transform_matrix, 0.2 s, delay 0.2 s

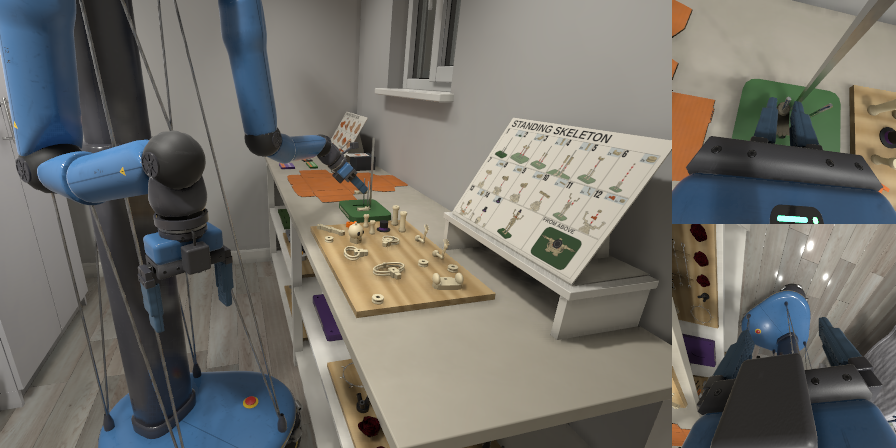R 306 -235 138, -1 0 -100, -38 -92 0, 94. L 216 691 91, 54 45 -71, 63 -77 -1, 22. Base. Camera 709 -600 466, -39 85 -35, 90 43 2
right matrix: 0.923 -0.384 -0.006 0.306 -0.384 -0.923 -0.002 -0.235 -0.005 0.004 -1.000 0.138; gripper: 0.094
left matrix: 0.551 0.632 0.544 0.216 0.442 -0.775 0.452 0.691 0.708 -0.009 -0.707 0.091; gripper: 0.022
base: 0.000 0.000 0.000

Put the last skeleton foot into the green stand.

left matrix: 0.552 0.633 0.543 0.215 0.443 -0.774 0.453 0.691 0.707 -0.009 -0.707 0.049; gripper: 0.000
